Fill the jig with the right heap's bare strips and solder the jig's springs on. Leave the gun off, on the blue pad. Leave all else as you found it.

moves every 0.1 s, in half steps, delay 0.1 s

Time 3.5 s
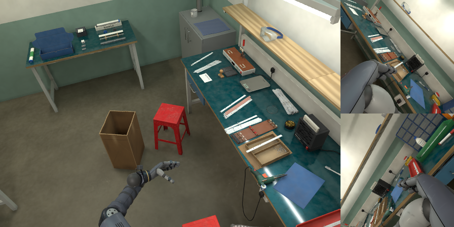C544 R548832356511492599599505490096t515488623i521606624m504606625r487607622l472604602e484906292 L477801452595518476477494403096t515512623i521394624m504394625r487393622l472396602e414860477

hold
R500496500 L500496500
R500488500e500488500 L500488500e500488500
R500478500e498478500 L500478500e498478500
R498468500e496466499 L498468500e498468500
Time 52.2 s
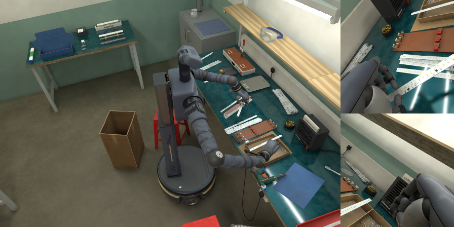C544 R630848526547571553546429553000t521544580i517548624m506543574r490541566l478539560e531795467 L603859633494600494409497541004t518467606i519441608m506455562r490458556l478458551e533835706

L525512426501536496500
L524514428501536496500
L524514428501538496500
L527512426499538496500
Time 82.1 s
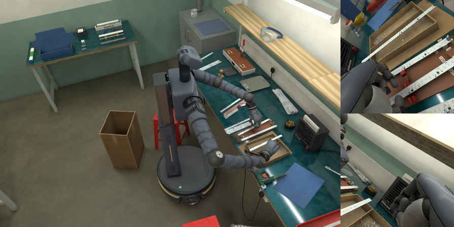C544 R630848525547571553546429553000t521544580i517548624m506543574r490541566l478539560e531795467 L617873592500600500452500588007t518469607i518437608m507457574r490460566l478461559e557831676

L500508500
L500518500
L500518500500502498500
L500514500
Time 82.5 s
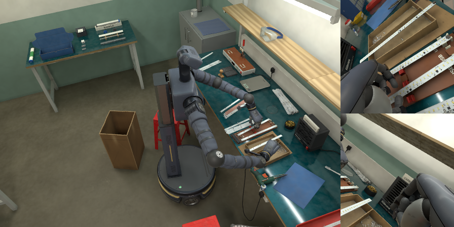C544 R630848526547571553546429553000t521544580i517548624m506543574r490541566l478539560e531795467 L617875592500600500452500588007t518469607i518437608m507457574r490460566l478461559e557832676

L500510500500500500500
L500508500
L500504500
hold
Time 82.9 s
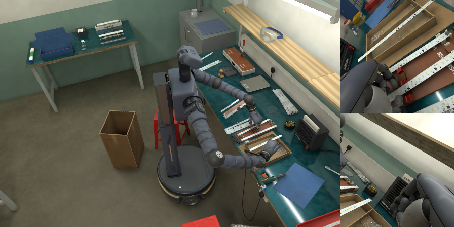C544 R630848526547571553546429553000t521544580i517548624m506543574r490541566l478539560e531795467 L617877592500600500452500588007t518469607i518437608m507457574r490460566l478461559e557832675

hold
Lt499496500i500505500
Lt499495500
Lt500496500i501506500
Lt500501499i500502499
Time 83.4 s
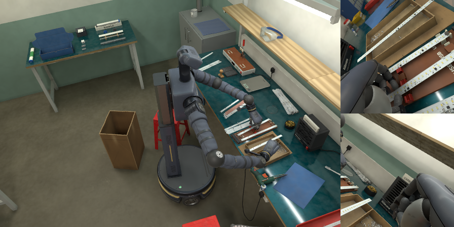C544 R630848525547571553546429553000t521544580i517548624m506543574r490541566l478539560e531795467 L617877592500600500452500588003t517466607i518440609m507457574r490460566l478461559e556832675

Lt501498498i501504497m500500499r500500498l501500499
Lm500500497r500500497l501500497
Lt501495498i501504498r500500497
Lt500496498m500500497r500500497l500500497
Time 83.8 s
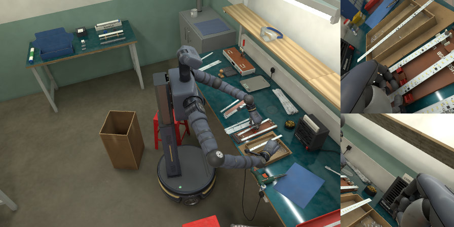C544 R630848525547571553546429553000t521544580i517548624m506543574r490541566l478539560e531795467 L617877592500600500452500588003t518467607i519441608m507457572r490460564l479461557e556832675

Lm500500497r500500497
Lm500500497r500500497l500499498
hold
Lm500499498r500499498l500499499
L500496500
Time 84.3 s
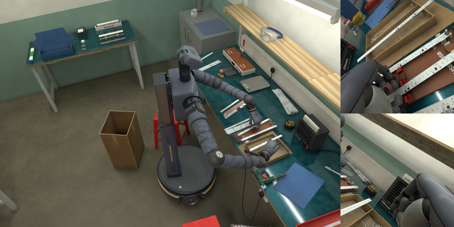C544 R630848526547571553546429553000t521544580i517548624m506543574r490541566l478539560e531795467 L617877592500600500452500588003t518467607i519441608m507457568r490460560l479460554e556832675

L500494500500502500500
L502494500496512499500
L502498500494520499500e505492507
L502500502496514499500
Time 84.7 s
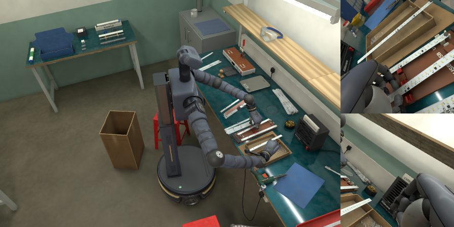C544 R630848525547571553546429553000t521544580i517548624m506543574r490541566l478539560e531795467 L617876592500600499456501590003t518467607i519441608m507456566r490459559l478459554e557832675

hold
hold
L498504498498500498500
L498508498499502496500
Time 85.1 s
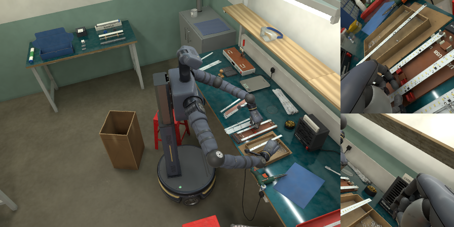C544 R630848526547571553546429553000t521544580i517548624m506543574r490541566l478539560e531795467 L617877592501600497461503592003t518467607i519441608m507456566r490459559l478459554e557831676

L498510500
L500508502500500498500
hold
L500504500
